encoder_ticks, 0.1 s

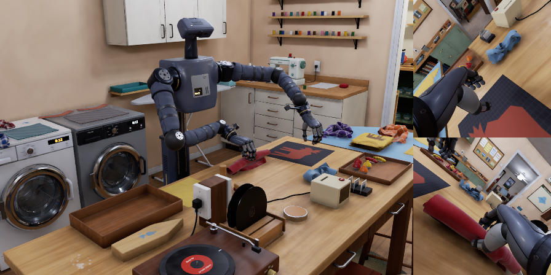R joints 42 20 -92 114 -21 -88 87, 443 33 52, 42 6 -91, 90 12 42, 31, tips 17 13 125, 21 60 127, 3 58 126, -13 54 122, -28 51 110. L joints 77 62 -94 96 60 -42 36, 592 319 108, 0 0 -100, -98 19 0, 44, tips 15 -18 124, 21 -76 125, 4 -76 126, -12 -77 122, -28 -79 109. Torso joints 786. Base. Camera 1618 -1371 734, -70 65 -30, 69 73 -2
2526,2272,996,3348,1812,1047,3037,31,17,13,125,21,60,127,3,58,126,-13,54,122,-28,51,110,2921,2759,977,3143,2735,1566,2458,44,15,-18,124,21,-76,125,4,-76,126,-12,-77,122,-28,-79,109,786,0,0,2048

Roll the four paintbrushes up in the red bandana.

2523,2269,998,3352,1819,1038,3030,17,16,42,120,20,46,122,4,50,123,-13,51,121,-28,51,110,2921,2759,977,3143,2735,1566,2458,44,15,-17,124,21,-76,125,4,-76,125,-12,-77,122,-28,-79,109,786,0,0,2048
